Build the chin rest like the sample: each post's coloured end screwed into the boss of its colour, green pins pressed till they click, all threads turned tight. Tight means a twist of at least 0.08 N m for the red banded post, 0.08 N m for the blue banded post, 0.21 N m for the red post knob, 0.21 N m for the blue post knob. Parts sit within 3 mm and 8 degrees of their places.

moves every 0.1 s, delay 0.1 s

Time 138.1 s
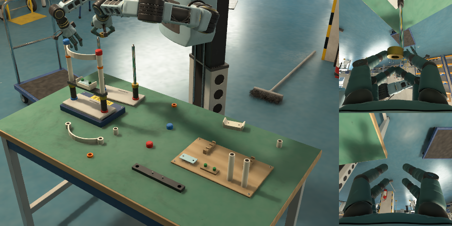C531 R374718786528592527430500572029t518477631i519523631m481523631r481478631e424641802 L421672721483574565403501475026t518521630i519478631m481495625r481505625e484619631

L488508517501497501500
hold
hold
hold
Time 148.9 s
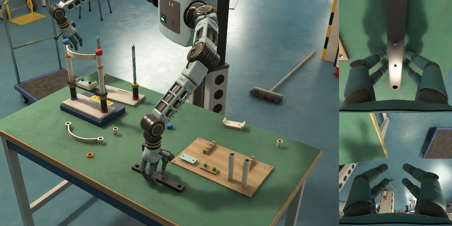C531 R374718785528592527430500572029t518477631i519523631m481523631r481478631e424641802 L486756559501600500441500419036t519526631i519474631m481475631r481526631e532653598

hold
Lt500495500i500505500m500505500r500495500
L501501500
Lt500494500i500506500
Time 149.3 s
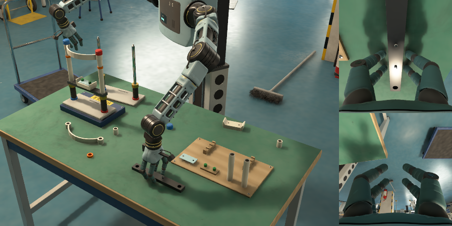C531 R374718785528592527430500572029t518477631i519523631m481523631r481478631e424641802 L486756559500600500441500419036t519526631i519474631m481474631r481526631e532653598

Lt500495500i500506500m500505500r500495500
Lt500492497i500513496m500513496r500487496
Lt500484493i500524490m500524490r500476490
Lt500482492i500527487m500528487r500473487
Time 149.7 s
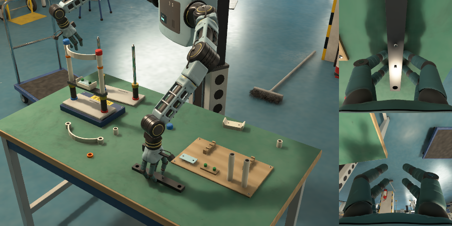C531 R374718785528592527430500572029t518477631i519523631m481523631r481478631e424641802 L486756559500600500441500419026t519521631i519479632m481479631r481521631e532653598

L500498500t500484494i500525489m500525489r500475489
L499485502500502500500
L496468507500505500500t500484494i500526488m500526488r500475489
L488451519500513500500e526477497
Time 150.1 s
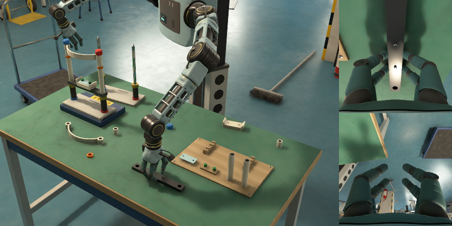C531 R374718785528592527430500572029t518477631i519523631m481523631r481478631e424641802 L486756559501600500441501419024t519520630i519480631m481480631r481520630e532653598

L479440532500522500500e524476497
L472434542499530501500
L467433547500534500500
L466433549500536500500
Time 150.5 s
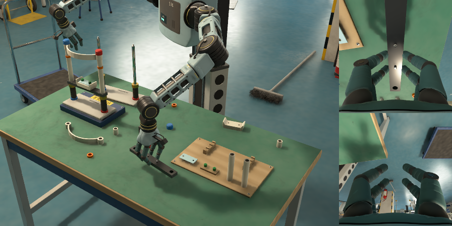C531 R374718785528592527430500572029t518477631i519523631m481523631r481478631e424641802 L480739567500600500426500433024t519520630i519480631m481480631r481520630e540645596

L465434549500537500500
L466434550500537500500
L466434551500537500500
L466434551500537499500e477480501
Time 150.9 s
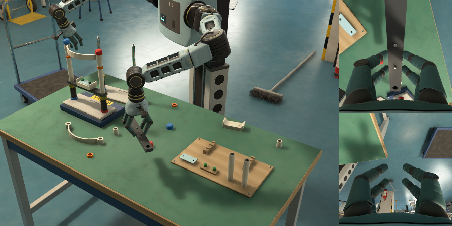C531 R374718785528592527430500572029t518477631i519523631m481523631r481478631e424641802 L469717583500600499405499468024t519520630i519480631m481480631r481520630e542640596

L465434551501537499500e470475503
L465434551501537499500
L465434551501537500500
L466434551500537500500
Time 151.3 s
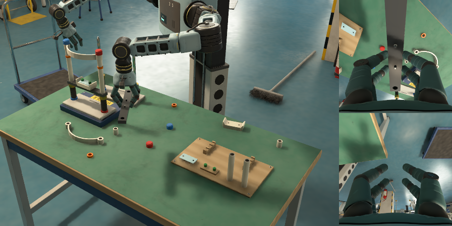C531 R374718785528592527430500572029t518477631i519523631m481523631r481478631e424641802 L458696600500600499400500509024t519520630i519480631m481480631r481520630e534632597

L467435552500537500500
L468439556500538500500e458468518
L471444562501539500500
L476454570501541500500
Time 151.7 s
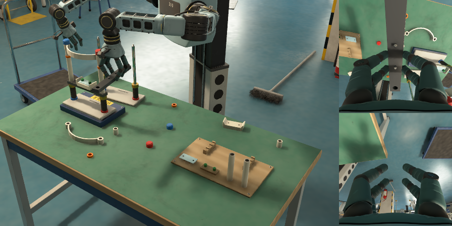C531 R374718785528592527430500572029t518477631i519523631m481523631r481478631e424641802 L447676616500600499413500549024t519520630i519480631m481480631r481520630e522624601

L481464577501541500500
L488477582500541501500
L493489586500540501500e462488527
L499499587501539501500e463491528
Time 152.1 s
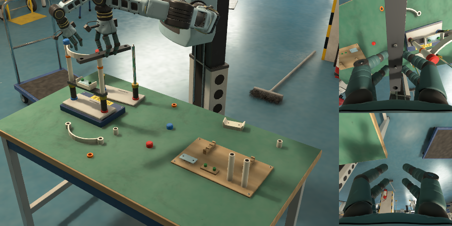C531 R374718785528592527430500572029t518477631i519523631m481523631r481478631e424641802 L439663640500600499444501583024t519520630i519480631m481480631r481520630e509616609

L502505588501538500500e462494531
L504509587501537500500e461497535
L505511587501536500500
L505512587501536500500
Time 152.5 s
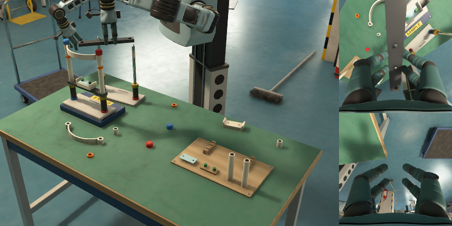C531 R374718785528592527430500572029t518477631i519523631m481523631r481478631e424641802 L439663669500600499484501599024t519520630i519480631m481480631r481520630e496613619

L505512587501536500500
L505512586501535500500
L506513580501533500500
L505519562502525501500
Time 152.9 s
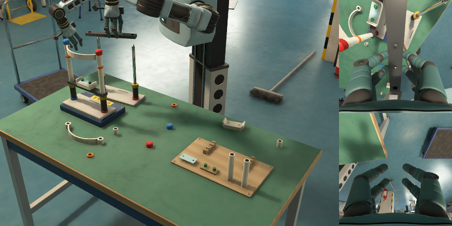C531 R374718785528592527430500572029t518477631i519523631m481523631r481478631e424641802 L440667697500600499525501597024t519520630i519480631m481480631r481520630e484614635

L504523540502517501500
L503519520
L502511507
hold
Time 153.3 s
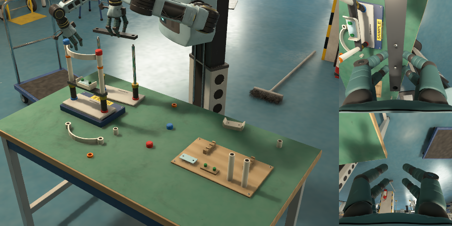C531 R374718786528592527430501572029t518477631i519523631m481523631r481478631e424641802 L441674714500600499547500588024t519520630i519480631m481480631r481520630e477617646

hold
hold
hold
hold
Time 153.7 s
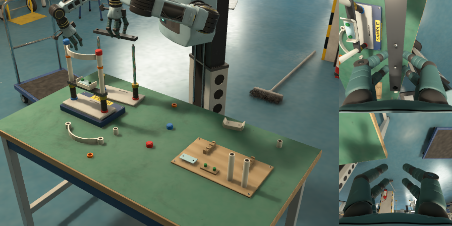C531 R374718785528592527430501572029t518477631i519523631m481523631r481478631e424641802 L441675715500600500548500588024t519520630i519480631m481480631r481520630e477618647

hold
L502499498
L502499498
hold
hold
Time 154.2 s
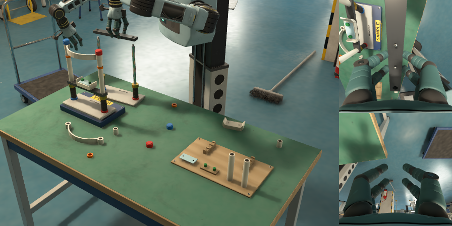C531 R374718785528592527430501572029t518477631i519523631m481523631r481478631e424641802 L441675715500600500548500588024t519520630i519480631m481480631r481520630e477618646

hold
L502500499
L501502499
L501504499
L501506499499501501500
L501506499
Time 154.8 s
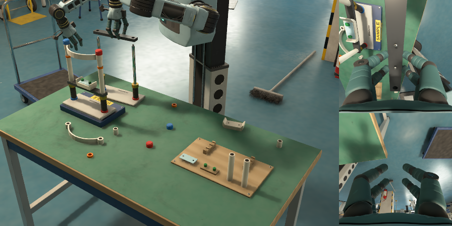C531 R374718785528592527430501572029t518477631i519523631m481523631r481478631e424641802 L441676714500600500548500588024t519520630i519480631m481480631r481520630e477618646

L501506499
L501506499
L501506499t500485495
L501506499
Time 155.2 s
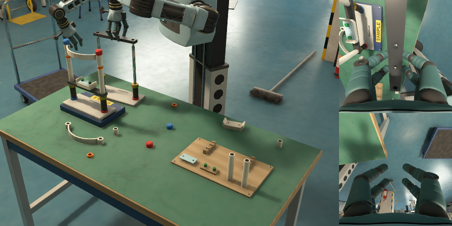C531 R374718785528592527430501572029t518477631i519523631m481523631r481478631e424641802 L441679714499600499548501588024t519520630i519480631m481480631r481520630e477619646

L501506499
L502506500
L502506500
L502506500
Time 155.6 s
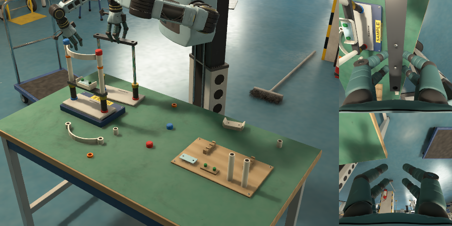C531 R374718785528592527430501572029t518477631i519523631m481523631r481478631e424641802 L441681714499600499548501588024t519520630i519480631m481480631r481520631e476620646

L502507499
L502506499
L502499500
L501496500
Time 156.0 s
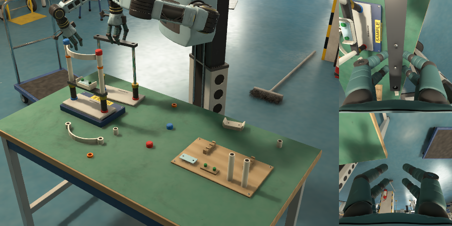C531 R374718785528592527430500572029t518477631i519523631m481523631r481478631e424641802 L441683714499600499548501588024t519520630i519480631m481480631r481520631e476621646

hold
hold
hold
hold
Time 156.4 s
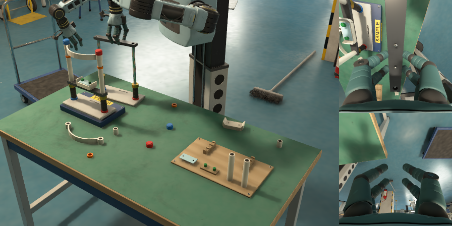C531 R374718785528592527430501572029t518477631i519523631m481523631r481478631e424641802 L441683714499600499548501588024t519520630i519480631m481480631r481520631e476621646

L501497500
L502495500
hold
hold
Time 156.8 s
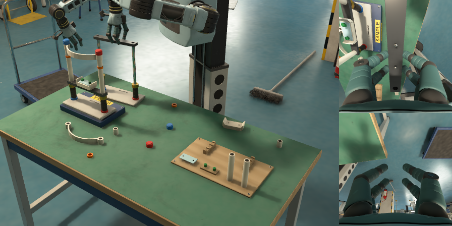C531 R374718785528592527430501572029t518477631i519523631m481523631r481478631e424641802 L441682714499600499548501588024t519520630i519480631m481480631r481520631e476621646

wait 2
L501499499
L501500499
L500501499
L501503499
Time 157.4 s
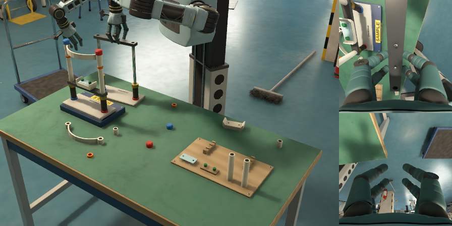C531 R374718785528592527430501572029t518477631i519523631m481523631r481478631e424641802 L441682714499600499548501588024t519520630i519480631m481480631r481520631e476621646

L501505499501500501500
L502506499
L501499499500500500500
L501497500500500500500
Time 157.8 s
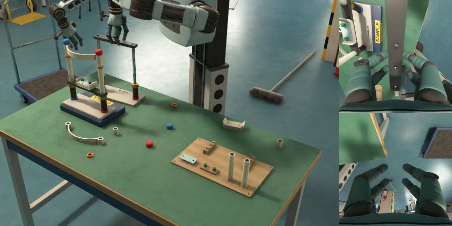C531 R374718785528592527430500572029t518477631i519523631m481523631r481478631e424641802 L441683714499600500548501588024t519520630i519480631m481480631r481520631e476621646

hold
hold
hold
L501498500
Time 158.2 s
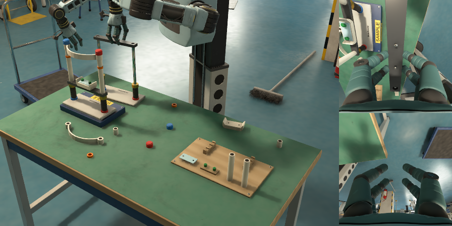C531 R374718785528592527430500572029t518477631i519523631m481523631r481478631e424641802 L441683714499600500548501588024t519520630i519480631m481480631r481520631e476621646

hold
L501499500
L501500500
L501502500
L501503500
L501503500
L501502500
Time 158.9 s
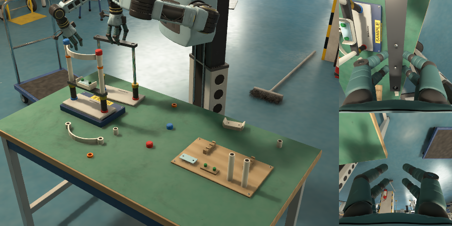C531 R374718785528592527430500572029t518477631i519523631m481523631r481478631e424641802 L441683714499600500548501588024t519520630i519480631m481480631r481520631e476621646

L501502500
hold
L501501500
hold
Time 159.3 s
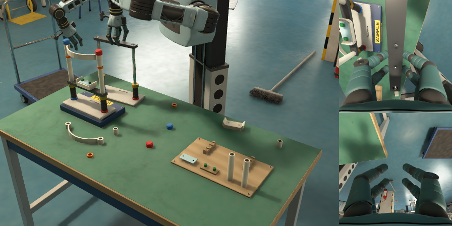C531 R374718785528592527430500572029t518477631i519523631m481523631r481478631e424641802 L441684714499600500548501588024t519520630i519480631m481480631r481520631e476622646

L501501500
L501501500
L501501500
hold
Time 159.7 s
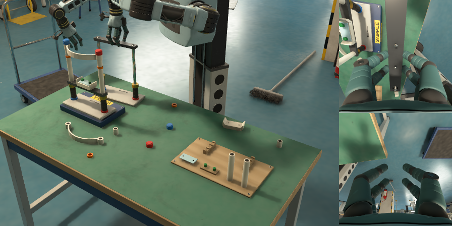C531 R374718785528592527430500572029t518477631i519523631m481523631r481478631e424641802 L441685714499600500548501588024t519520630i519480631m481480631r481520631e476622646

L501501500
L501501500
L501501500
L501501500
L501501500
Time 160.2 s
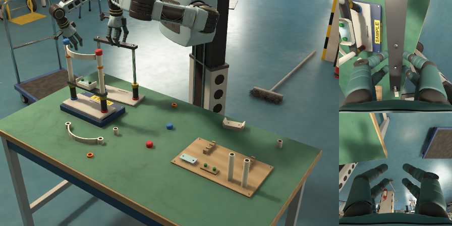C531 R374718785528592527430500572029t518477631i519523631m481523631r481478631e424641802 L441685714499600500548501588024t519520630i519480631m481480631r481520631e476622646

L501501500
L501501500
L501501500
L501501500
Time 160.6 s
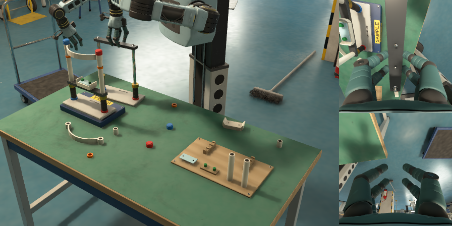C531 R374718785528592527430500572029t518477631i519523631m481523631r481478631e424641802 L441686714499600500548501588024t519520630i519480631m481480631r481520631e476622646

L501501500
L501501500
L501501500
L501501500
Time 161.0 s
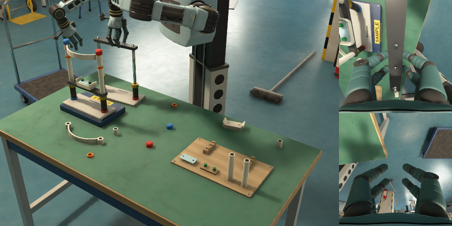C531 R374718785528592527430500572029t518477631i519523631m481523631r481478631e424641802 L441686714499600500548501588024t519520630i519480631m481480631r481520631e476623646

L501501500
L501501500
L501502500
hold
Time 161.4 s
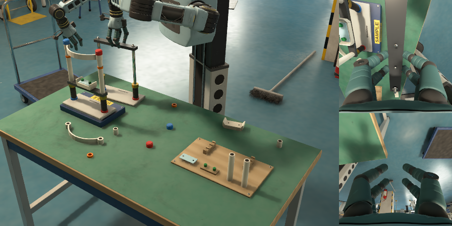C531 R374718785528592527430500572029t518477631i519523631m481523631r481478631e424641802 L441687714499600500548501588024t519520630i519480631m481480631r481520631e476623646

hold
hold
L501501500
hold
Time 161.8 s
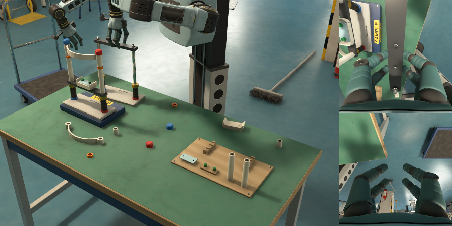C531 R374718785528592527430500572029t518477631i519523631m481523631r481478631e424641802 L441687714499600500548501588024t519520630i519480631m481480631r481520631e476623646

L501502500
hold
hold
L501500500
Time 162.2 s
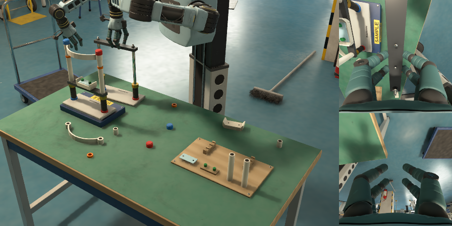C531 R374718785528592527430500572029t518477631i519523631m481523631r481478631e424641802 L441688714499600500548501588024t519520630i519480631m481480631r481520631e476623646

L501501500
hold
L501501500
L501501500
hold
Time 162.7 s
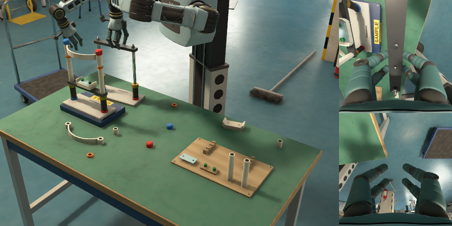C531 R374718785528592527430500572029t518477631i519523631m481523631r481478631e424641802 L441688714499600500548501588024t519520630i519480631m481480631r481520631e475624646

L501501500
hold
L501501500
L501501500
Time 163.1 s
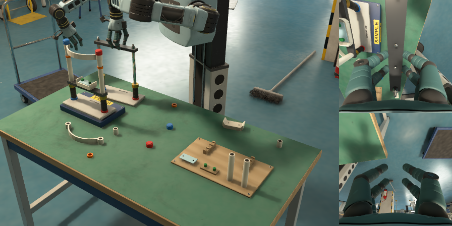C531 R374718785528592527430500572029t518477631i519523631m481523631r481478631e424641802 L441689714499600500548501588024t519520630i519480631m481480631r481520631e475624646

hold
L501501500
hold
L501501500
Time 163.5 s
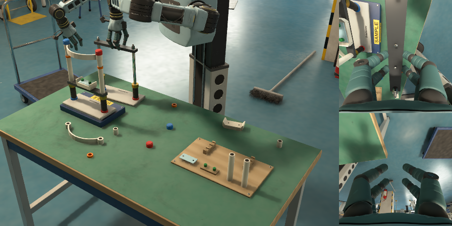C531 R374718785528592527430500572029t518477631i519523631m481523631r481478631e424641802 L441689714499600500548501588024t519520630i519480631m481480631r481520631e475624646

L501501500
L501501500
L501501500
L501501500
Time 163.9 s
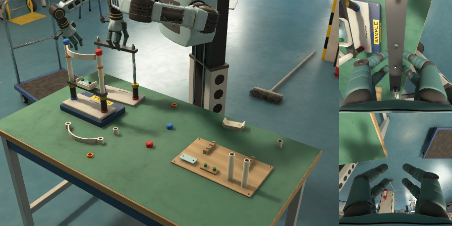C531 R374718785528592527430500572029t518477631i519523631m481523631r481478631e424641802 L441690714499600500548501588024t519520630i519480631m481480631r481520631e475624646

L501501500
L501501500
L501501500t500486495
L501501500
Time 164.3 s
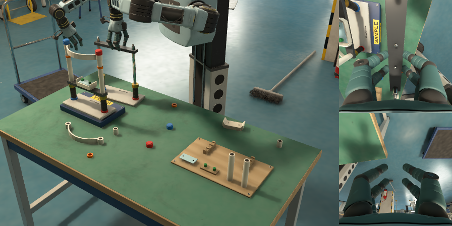C531 R374718785528592527430500572029t518477631i519523631m481523631r481478631e424641802 L441690714499600500548501588024t519520630i519480631m481480631r481520631e475624646

L501501500
L501501500
L501501500
L501501500
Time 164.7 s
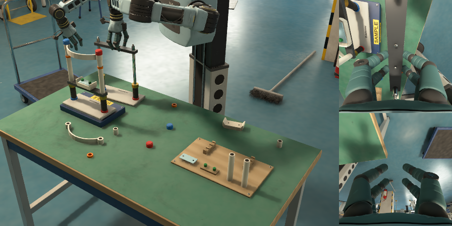C531 R374718785528592527430500572029t518477631i519523631m481523631r481478631e424641802 L441691714499600500548501588024t519520630i519480631m481480631r481520631e475625646

L501501500
L501501500
L501501500
L501501500
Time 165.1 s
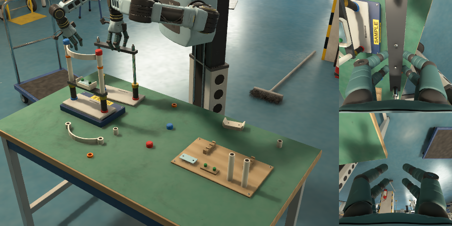C531 R374718785528592527430500572029t518477631i519523631m481523631r481478631e424641802 L441691714499600500548501588024t519520630i519480631m481480631r481520631e475625646

L501501500
L501501500
L501501500
L501501500
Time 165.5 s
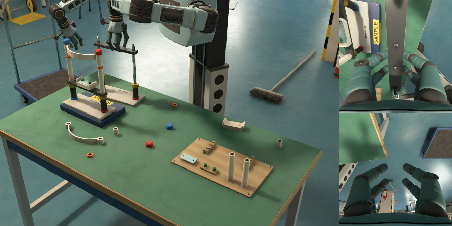C531 R374718785528592527430500572029t518477631i519523631m481523631r481478631e424641802 L441692714499600500548501588024t519520630i519480631m481480631r481520631e475625646

L501501500
L501501500
L501501500
L501501500
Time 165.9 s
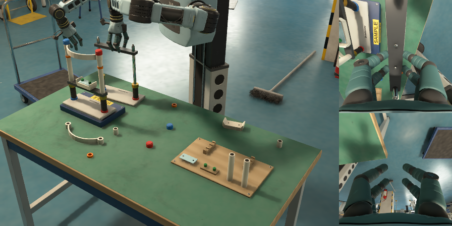C531 R374718785528592527430500572029t518477631i519523631m481523631r481478631e424641802 L441692714499600500548501588024t519520630i519480631m481480631r481520631e475625646

L501501500
L501501500
hold
L501501500
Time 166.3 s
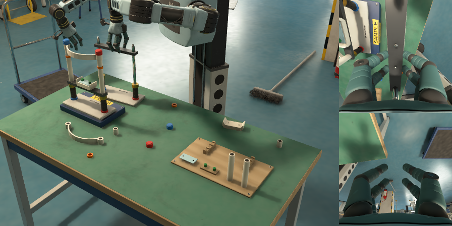C531 R374718785528592527430500572029t518477631i519523631m481523631r481478631e424641802 L441693714499600500548501588024t519520630i519480631m481480631r481520631e475625646

hold
L501501500
L501501500
hold
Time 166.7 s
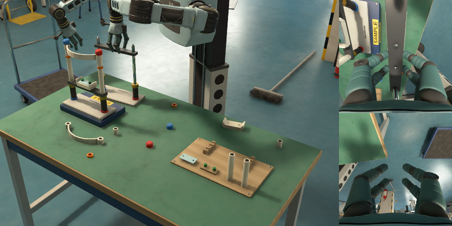C531 R374718785528592527430500572029t518477631i519523631m481523631r481478631e424641802 L441693714499600500548501588024t519520630i519480631m481480631r481520631e475626646

L501501500
hold
L501501500
L501501500
